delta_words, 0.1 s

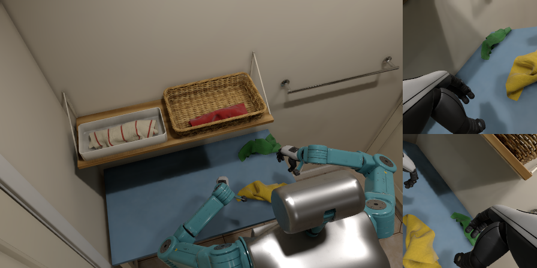R 323 1122 696, 1 100 0, -50 0 87, 44, tips 15 17 124, 21 76 125, 4 76 125. L 58 1256 634, 0 100 0, 5 0 -100, 44, tips 15 -18 124, 21 -76 125, 4 -76 125. Base. Camera 1386, -3 79 61, 100 3 0

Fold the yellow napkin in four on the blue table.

R right 0 open 1t500500500i500500500m500500500 L right 33 down 23 away 14 ccw 4 open 1t500500500i500500500m500500500 B500500500
